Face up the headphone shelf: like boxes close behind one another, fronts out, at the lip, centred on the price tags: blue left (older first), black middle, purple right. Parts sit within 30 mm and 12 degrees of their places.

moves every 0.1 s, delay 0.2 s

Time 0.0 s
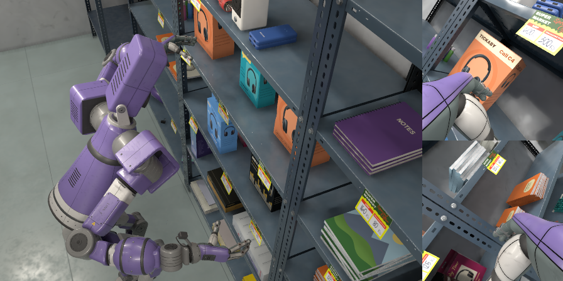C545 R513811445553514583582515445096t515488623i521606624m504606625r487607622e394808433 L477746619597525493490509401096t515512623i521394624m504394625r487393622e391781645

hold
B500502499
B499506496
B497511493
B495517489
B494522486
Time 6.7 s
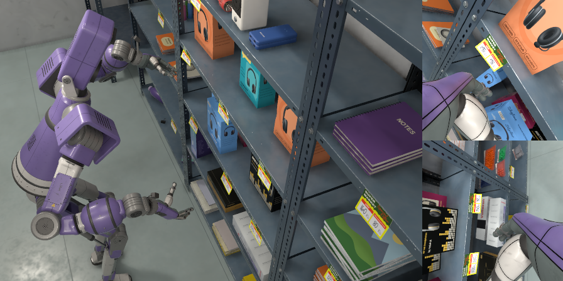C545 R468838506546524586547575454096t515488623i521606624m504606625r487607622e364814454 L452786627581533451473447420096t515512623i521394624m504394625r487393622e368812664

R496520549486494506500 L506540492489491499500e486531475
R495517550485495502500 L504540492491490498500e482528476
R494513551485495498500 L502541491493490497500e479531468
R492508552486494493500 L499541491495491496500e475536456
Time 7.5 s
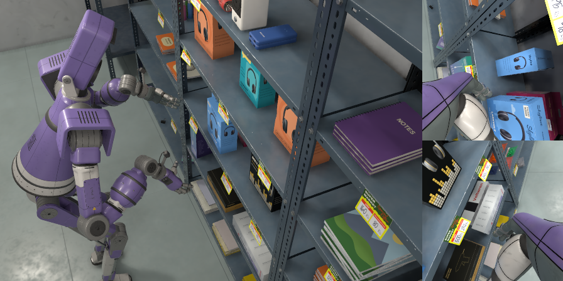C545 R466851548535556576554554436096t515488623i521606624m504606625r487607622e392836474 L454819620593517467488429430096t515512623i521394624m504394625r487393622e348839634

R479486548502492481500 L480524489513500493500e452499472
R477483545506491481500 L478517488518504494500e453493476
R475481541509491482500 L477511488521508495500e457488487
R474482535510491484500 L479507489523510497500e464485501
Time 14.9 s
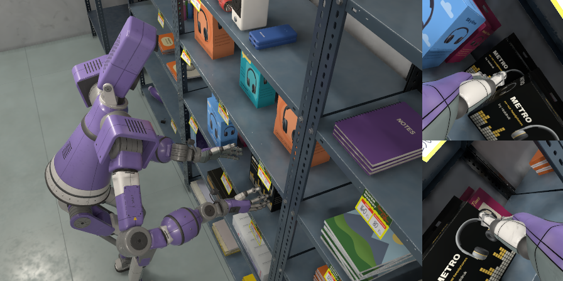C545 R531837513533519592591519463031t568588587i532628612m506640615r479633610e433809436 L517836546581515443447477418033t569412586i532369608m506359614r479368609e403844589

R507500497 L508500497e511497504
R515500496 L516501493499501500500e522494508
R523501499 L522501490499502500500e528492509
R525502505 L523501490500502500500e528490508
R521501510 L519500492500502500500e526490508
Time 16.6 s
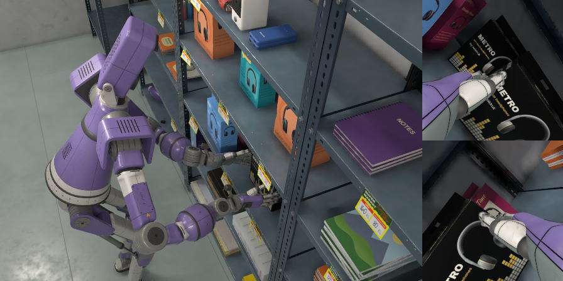C545 R542835518530519594592520466036t568588587i532634604m505643612r478636606e447806438 L530835537578513439443476422035t569412586i532367607m505357613r479366608e426835597

Ri500497503m501494504 Li500504503m501506504
Ri500496504r501492506 Li500504503r501504503
Ri499496505m501494505r502491507 Lm501506504
R497498502i499496505m501494505 L500498494
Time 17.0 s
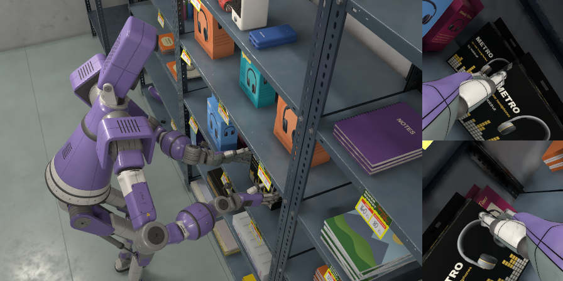C545 R542834518530519593592520466036t568588587i533634604m505643612r478635606e447805438 L530833537578514439443476422033t569412586i532369608m505359613r479368609e427835598

R496498492i499496505m501494505r502491507 L500497484499503499500m501506505e507495498
R495498480501498500500i499495505m502494504 L498497471e514491494
R494499468r502491507 L497498458499504499500e521487489
R493500458501499500500i499495504 L496498449e526483483
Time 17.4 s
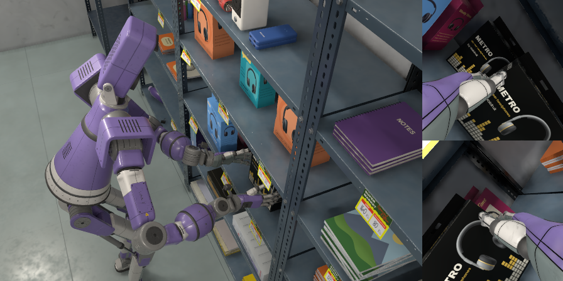C545 R541833513531519593592520466034t568588587i533633607m505641614r479633608e445803436 L530833533578514439443475422033t569412586i532369608m505359614r479368609e429833596

R492500454i499495504 L496498445r501504504e527480477
R492500457 L496499447500504499500m501507505e519485471
R493501466501498500500 L497501456r501505504e507493471
R495502477i498495504 L497502466499504499500i500504504e499499475
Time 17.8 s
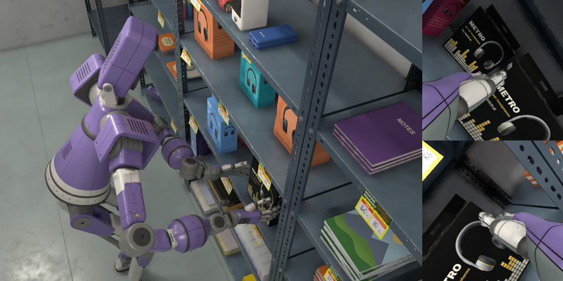C545 R538834494532520593591520464033t568588587i533632608m506640615r479632609e436797430 L527833514577514438442476422034t569412586i532368608m505359614r479367609e438826586

R496504490 L498503480e495502484
R497507500 L500506489i500505504e494504492
R498506505 L501505494i500505503m501507506e495503497
R498505505m500497503 L500503495i500505503e496503499
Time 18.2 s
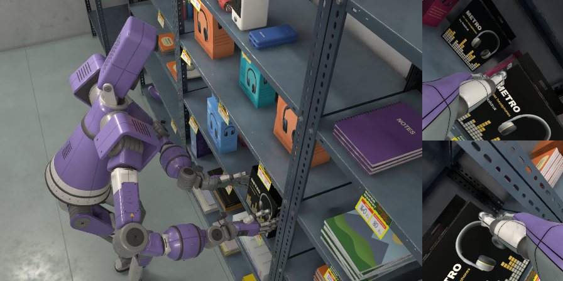C545 R537836486532520593591520464033t568588587i533632608m506640615r479632610e433796430 L526835506577514438442476422034t569412586i532368609m506359614r479367609e436827579

R500503501501498500500 L499501498m500507505r500505503
R503502498501499500500i498494504 L498501502499502500500
R506501494501501500500 L497500507500500500500i499503502
R507500491500501500500i499497502m499500500r500495503 L495500511500499500500
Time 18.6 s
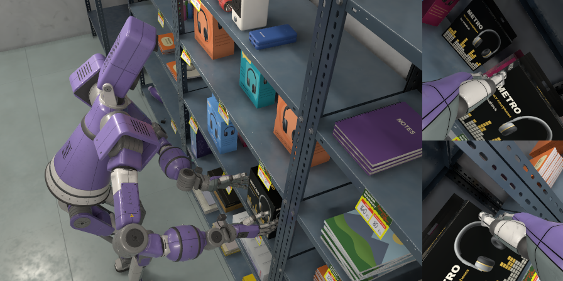C545 R538837485533519592591519463031t568588587i532629610m506638617r480630612e433798430 L525836507577514438442476422030t569412586i533371610m506362616r480370611e434828579

R504500493500501500500i500502499m499503498r500499500 Li499498498m499500500r499497498
R501500496i501504497m499503497r499505496 L499500504i500496497m499495496r499496497
Ri501504497r499507495 Lm499494496
L500500500r500498499
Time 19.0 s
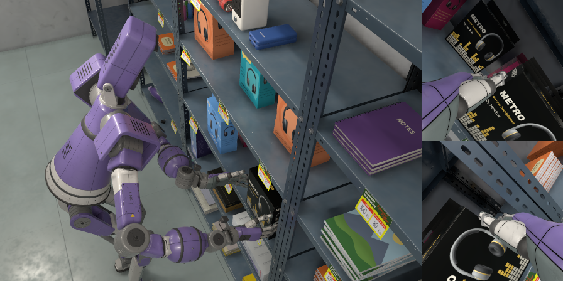C545 R539838482535519592590519462031t568588587i531628610m505639616r480626613e434798430 L524836510578514439442476422030t569412586i532371610m506364618r479370611e433830581

Rm500501499
Lm500500499
hold
L499500500
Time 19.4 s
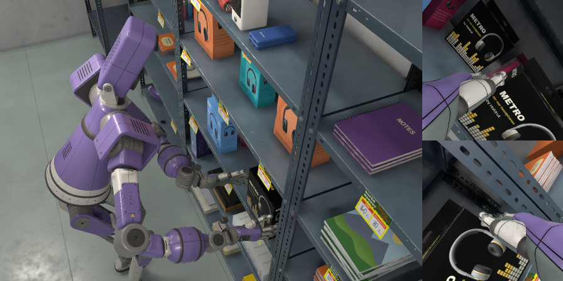C545 R539838482535519592590519462033t568588587i532631609m505640614r479632610e434798430 L524836510578514438442476422033t569412586i532369609m505360615r479368610e433830582

hold
hold
hold
R490500494 L496500506500499500500
R478500489 L490500514
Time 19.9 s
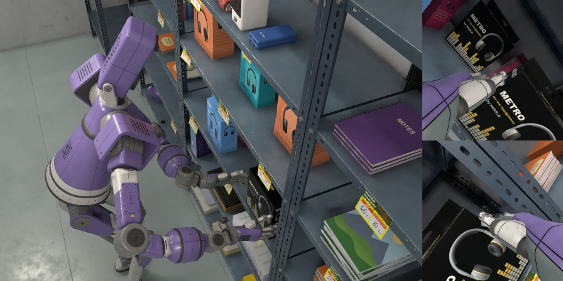C545 R539838482535519592590519462033t568588587i532631609m505640614r479632610e434798430 L524836510578514438442476422033t569412586i532369609m505360614r479368610e433830582

R470500493 L484500522500499500500e491508523
R467499503 L480500529501498500500e488508529
R468500518 L476500536501498500500
R471500531500500500500 L473500540500498500500e466517529
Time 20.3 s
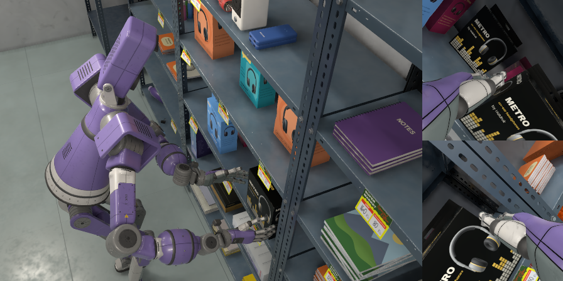C545 R530838480535519592590520461033t568588587i532631609m505640614r479632610e423797429 L519836517579514440444476421033t569412586i532369609m505360614r479368610e429833590

R474500541 L471501542500498500500e455520524
R476500546 L471501542501498500500e458515526
R478500549500500500500 L471500542501497500500e466507531
R479500551 L472500543501497500500e463504530
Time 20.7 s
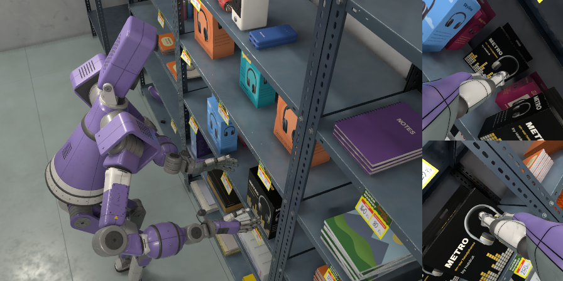C545 R518837495535519592590519461033t568588587i532631609m505640614r479632609e414802432 L508837535580515442446477419033t569412586i532369609m505360614r479368610e414840603

R480499550500500500500 L473500541500498500500e454505520
R480500549 L473501541500498500500e446506512
R481500550500500500500e495533526 L473501541501497500500e449501514
R482500552e496536532 L473500543501497500500e453495517
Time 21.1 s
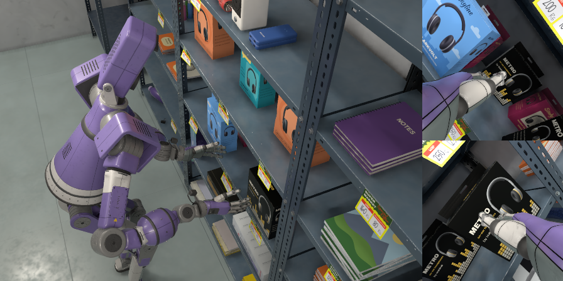C545 R510838516536519591590520460033t568588587i532631609m505640614r479632609e412814440 L497837554582516445449477417033t569412586i532369609m505360614r479368610e396842614

R484500553500500500500e498535535 L475500544500497500500e455491519
R485500552e500533537 L477501544500498500500e455489516
R486500551e500531541 L479500544501498500500e458487514
R487500551500500500500e499529544 L480500543501497500500e458486509
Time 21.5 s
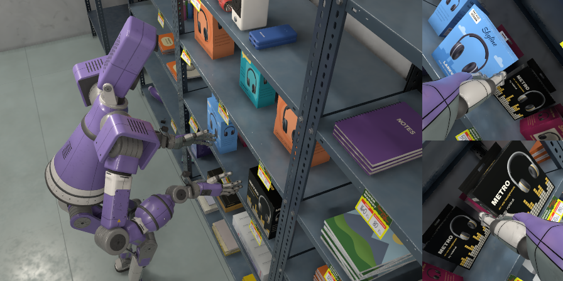C545 R504838538537519591589519460033t568588587i532631609m505640614r479632609e411829455 L487837573584517448452478415033t569412586i532369609m505360614r479368610e377838623

R488500553e498526549 L480501545e458485504
R488500553e497522550 L481501544500497500500e461485500
R488500551e497517549 L484500542501497500500e469485503
R488500548e504513541 L487500539501497500500e476486505
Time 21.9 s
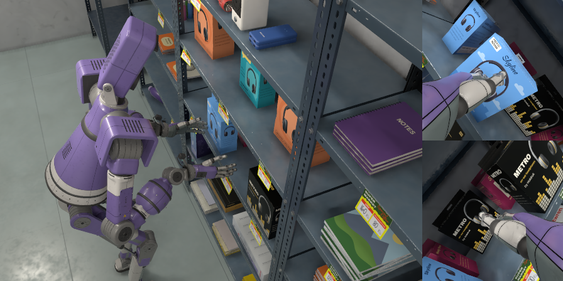C545 R500838561537519591589519459033t568588587i532631609m505640614r479632609e411840475 L480837592585518451454479414033t569412586i532369609m505360614r479368610e360832626

R491500539e511508527 L493500531e485490503
R494500528e513505517 L497501521
R497500515e509502509 L500500511500499500500
Re504501502
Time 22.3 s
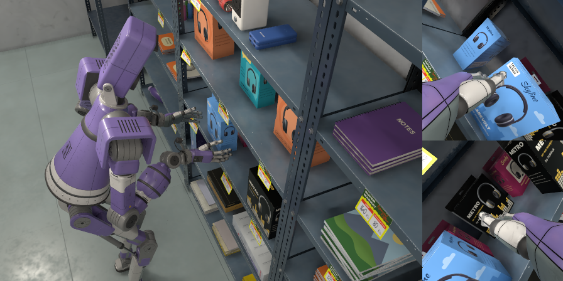C545 R496837580537519591589519459033t568588587i532631609m505640614r479632609e415844489 L476837607586518453457479412033t569412586i532369609m505360614r479368610e353827629

hold
hold
hold
hold
